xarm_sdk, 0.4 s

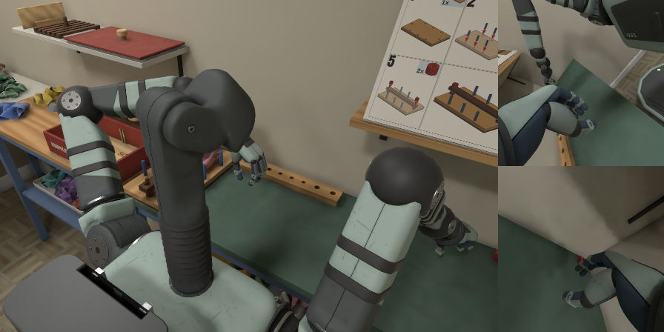R 544 -361 78, 17 -11 -98, 80 -56 20, 40, tips 13 13 104, 20 66 106, 6 66 106, -8 33 55. L 368 105 195, -1 0 -100, 1 100 0, 20, tips 13 -22 105, 17 -56 105, 4 -55 105, -10 -56 102. Base. Camera -173 -250 694, 68 44 -58, 55 -83 2
right.set_servo_cartesian([544.2, -360.5, 77.9, 168.3, -0.7, 55.4])
right.set_gripper_position(421)
right.move_thumb(12.7, 13.1, 104.3)
right.move_index(20.3, 65.7, 105.5)
right.move_middle(5.7, 65.7, 105.6)
right.move_ring(-8.4, 33.4, 55.2)
left.set_servo_cartesian([367.5, 105.2, 195.0, -179.9, -0.4, 179.7])
left.set_gripper_position(215)
left.move_thumb(13.0, -22.4, 105.0)
left.move_index(17.2, -55.5, 105.2)
left.move_middle(3.5, -55.3, 105.3)
left.move_ring(-10.3, -55.8, 102.4)
base.move(0.0, 0.0, 0.0)

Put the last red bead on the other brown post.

right.set_servo_cartesian([544.1, -358.8, 78.7, 168.2, -0.5, 55.4])
right.set_gripper_position(424)
right.move_thumb(12.5, 13.4, 104.4)
right.move_index(20.3, 65.9, 105.5)
right.move_middle(5.7, 65.8, 105.5)
right.move_ring(-8.4, 33.3, 55.1)
left.set_servo_cartesian([367.3, 106.9, 194.9, -179.7, -0.4, 179.7])
left.set_gripper_position(214)
left.move_thumb(12.9, -22.4, 104.7)
left.move_index(17.3, -55.6, 105.6)
left.move_middle(3.5, -55.2, 105.3)
left.move_ring(-10.0, -56.0, 102.3)
base.move(-0.3, -20.3, 0.0)
